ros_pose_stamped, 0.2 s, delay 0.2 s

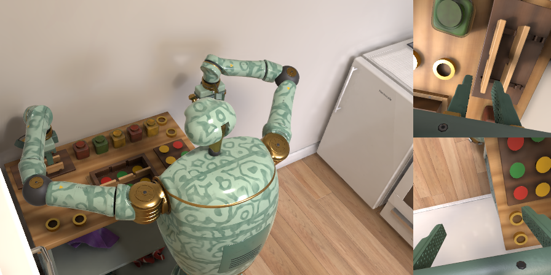R 431 -200 1065, 0 0 -100, 0 100 0, 110. L 540 411 969, 0 -1 -100, 100 -1 0, 29. Base. Camera -627 591 2238, 56 -43 -71, -52 -85 10
right_pose: {position: {x: 0.4313, y: -0.1998, z: 1.0651}, orientation: {x: 0.000, y: -1.000, z: 0.001, w: 0.002}}
right_gripper: {position: 0.1100}
left_pose: {position: {x: 0.5399, y: 0.4109, z: 0.9693}, orientation: {x: 0.710, y: 0.704, z: -0.006, w: 0.003}}
left_gripper: {position: 0.0291}
base: {forward: 0.0000, left: 0.0000, turn_left: 0.000}

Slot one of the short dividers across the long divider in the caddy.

right_pose: {position: {x: 0.4312, y: -0.1999, z: 1.0650}, orientation: {x: 0.000, y: -1.000, z: 0.001, w: 0.002}}
left_pose: {position: {x: 0.5628, y: 0.4454, z: 0.9420}, orientation: {x: 0.710, y: 0.704, z: 0.000, w: 0.003}}
